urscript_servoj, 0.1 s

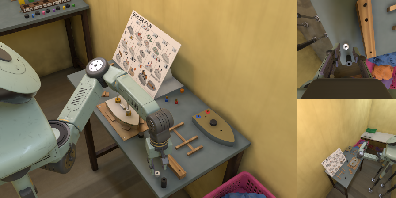R joints -40 107 76 128 68 91 19, 542 -165 55, 0 0 -100, 95 -33 0, 36. Torso joints 604. Base. Camera 122 -726 1023, 41 62 -67, 83 -55 0
servoj([-0.7000, 1.8615, 1.3205, 2.2342, 1.1901, 1.5838, 0.3290])
rq_move(178)
set_torso([0.604])
set_base([0.000, 0.000, 0.0000])

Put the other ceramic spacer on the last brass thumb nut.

servoj([-0.6966, 1.8374, 1.3753, 2.2586, 1.2423, 1.5512, 0.3181])
set_base([0.000, 0.000, -0.0002])
